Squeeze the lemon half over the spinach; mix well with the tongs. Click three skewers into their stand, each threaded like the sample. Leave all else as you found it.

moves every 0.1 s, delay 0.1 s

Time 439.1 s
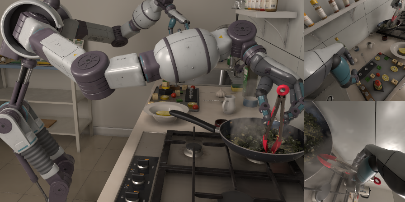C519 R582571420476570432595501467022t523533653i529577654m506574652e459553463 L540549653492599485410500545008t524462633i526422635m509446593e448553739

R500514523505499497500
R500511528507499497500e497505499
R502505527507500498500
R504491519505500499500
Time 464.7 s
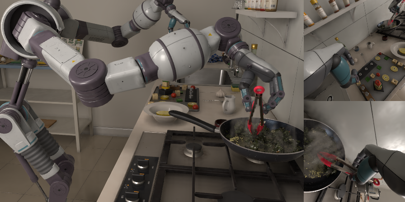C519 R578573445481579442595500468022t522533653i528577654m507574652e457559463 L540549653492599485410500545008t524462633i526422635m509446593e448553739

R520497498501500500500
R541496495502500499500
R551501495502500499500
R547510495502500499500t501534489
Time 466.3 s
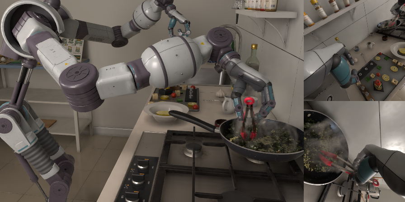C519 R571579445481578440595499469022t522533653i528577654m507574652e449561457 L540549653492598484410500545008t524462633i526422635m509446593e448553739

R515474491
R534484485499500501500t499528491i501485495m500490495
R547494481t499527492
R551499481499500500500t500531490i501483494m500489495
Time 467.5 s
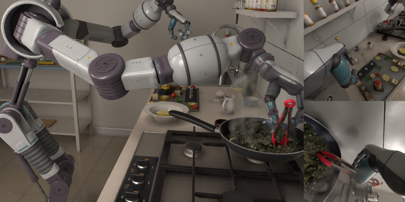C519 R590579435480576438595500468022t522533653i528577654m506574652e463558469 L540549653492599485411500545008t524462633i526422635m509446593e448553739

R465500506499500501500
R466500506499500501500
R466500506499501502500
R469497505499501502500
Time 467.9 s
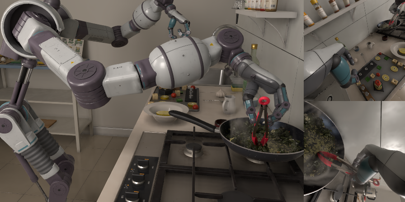C519 R578578437480574436595499469022t522533653i528577654m506574652e454560461 L540549653492598484410500545008t524462633i526422635m509446593e448553739

R480484504
R492473502501501500500e500488496
R497478501505506497500
R497492501508511494500t500532489i500482493m501488495
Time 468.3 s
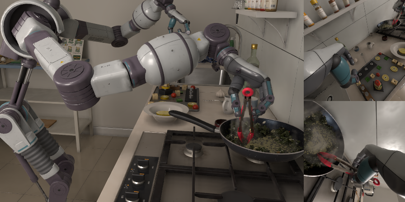C519 R569571439479574436595499468022t522533653i528577654m506574652e448557456 L540548653492599485410500545008t524462633i526422635m509446593e448553739

R496504502510514493500
R496506502509514492500t500534488i501481493
R496509504509514491500
R495510505509514491500
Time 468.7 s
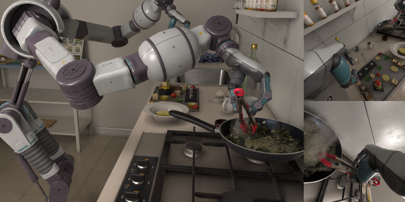C519 R567573440477585452586494449022t522533653i529577654m507574652e449560457 L540549653492599485410500545008t524462633i526422635m509446593e448553739

R496512507509514492500
R496514508509514492500
R497516510509514492500
R497517511509514492500
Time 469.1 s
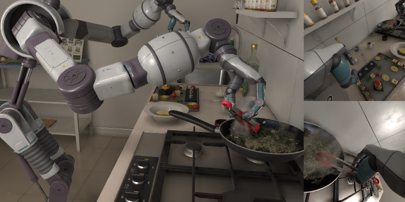C519 R565579444480593468573492432022t522533653i530576654m507575652e449565459 L540549653492599485410500545008t524462633i526422635m509446593e448553739

R498519512509514492500
R499521513509513491500e498514504
R500522515509513491500
R500523516509514492500
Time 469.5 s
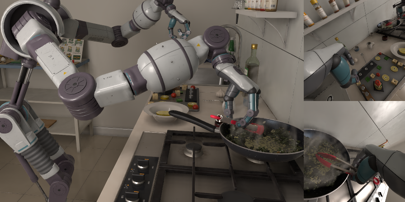C519 R565587450488598485557494418022t521533653i530576654m507575652e448571461 L540549653492599485410500545008t524462633i526422635m509446593e448553739

R501521517509514492500
R502520517509513492500
R501515511506508495500t502534488i499480492
R500510504
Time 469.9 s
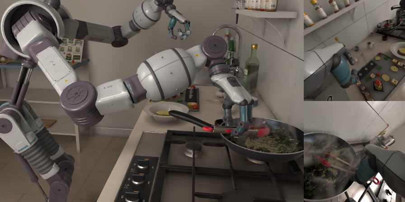C519 R566597458498600499539500408022t522533653i529576654m507575652e448579465 L540549653492599485410500545008t524462633i526422635m509446593e448553739

R500504500
Ri501481493
hold
hold
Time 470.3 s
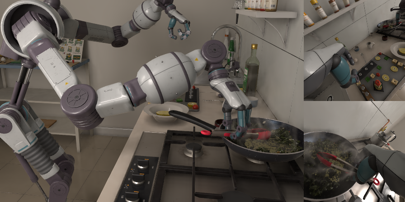C519 R566598458498600500538500408022t522533653i529577654m507574652e448579465 L540549653492599485410500545008t524462633i526422635m509446593e448553739

hold
hold
hold
hold
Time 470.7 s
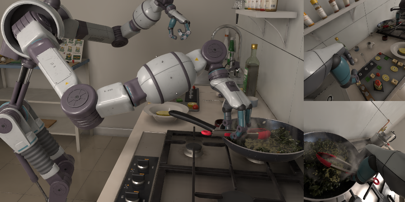C519 R566598458498600500538500408022t522533653i529577654m507575652e448579465 L540549653492599485410500545008t524462633i526422635m509446593e448553739

hold
hold
hold
hold
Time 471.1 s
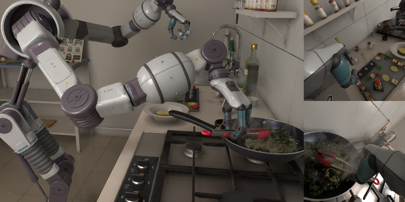C519 R566598458498600500538500408022t522533653i529577654m507575652e448579465 L540549653492599485410500545008t524462633i526422635m509446593e448553739

hold
hold
hold
hold
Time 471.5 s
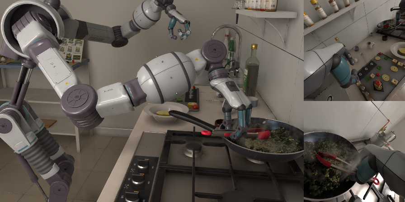C519 R566598458498600500538500408022t522533653i529577654m507575652e448579465 L540549653492599485410500545008t524462633i526422635m509446593e448553739

hold
hold
hold
hold
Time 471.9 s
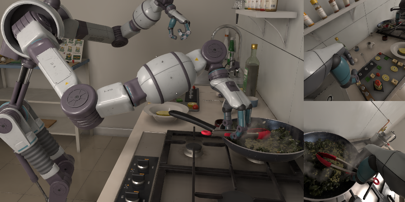C519 R566598458498600500538500408022t522533653i529577654m507575652e448579465 L540549653492599485410500545008t524462633i526422635m509446593e448553739

hold
hold
Rt503534488
hold
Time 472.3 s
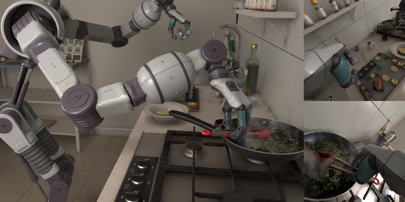C519 R566598458498600500538500408022t522533653i529577654m507575652e448579465 L540549653492599485410500545008t524462633i526422635m509446593e448553739

hold
hold
hold
hold
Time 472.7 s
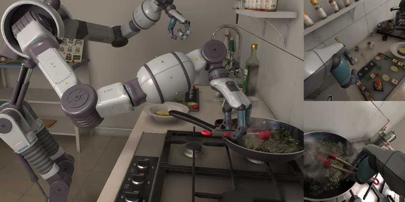C519 R566598458498600500538500408022t522533653i529577654m507574652e448579465 L540549653492599485410500545008t524462633i526422635m509446593e448553739

hold
hold
hold
hold
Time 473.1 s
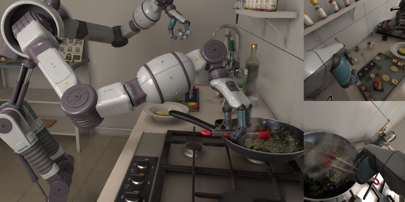C519 R566598458498600500538500408022t522533653i529577654m507574652e448579465 L540549653492599485410500545008t524462633i526422635m509446593e448553739

hold
hold
hold
hold
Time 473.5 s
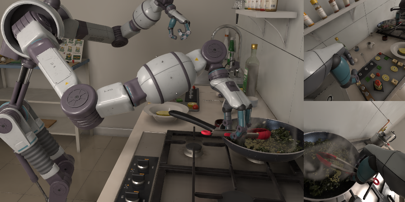C519 R566598458498600500538500408022t522533653i529577654m507574652e448579465 L540549653492599485410500545008t524462633i526422635m509446593e448553739

hold
hold
hold
hold
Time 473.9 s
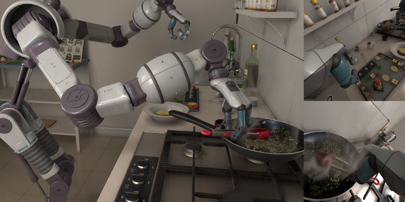C519 R566598458498600500538500408022t522533653i529577654m507574652e448579465 L540549653492599485410500545008t524462633i526422635m509446593e448553739

hold
hold
hold
hold
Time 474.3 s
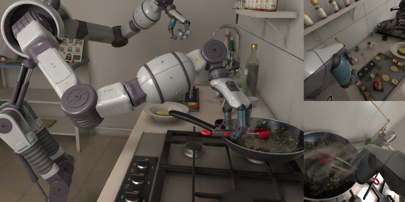C519 R566598458498600500538500408022t522533653i529577654m507574652e448579465 L540549653492599485410500545008t524462633i526422635m509446593e448553739

hold
hold
hold
hold
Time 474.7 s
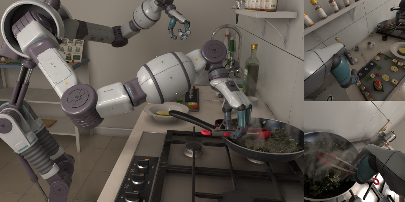C519 R566598458498600500538500408022t522533653i529577654m507574652e448579465 L540549653492599485410500545008t524462633i526422635m509446593e448553739

hold
hold
hold
hold
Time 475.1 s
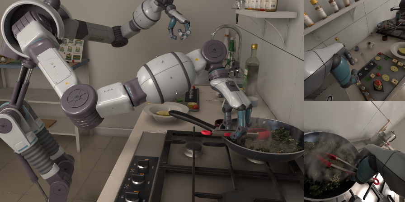C519 R566598458498600500538500408022t522533653i529577654m507574652e448579465 L540549653492599485410500545008t524462633i526422635m509446593e448553739

R508489496497493502500
R516479493494487505500
R521475492493484506500
R522479494493484507500
